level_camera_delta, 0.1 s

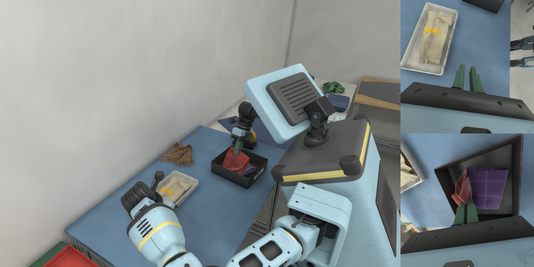R 169 713 1046, -22 94 -25, 63 33 70, 4. L -102 681 658, 35 77 54, 84 0 -54, 13. Base. Camera 821, 0 50 86, 100 1 0

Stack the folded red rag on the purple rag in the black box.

R508508509496501504496 L500500500 B500500500
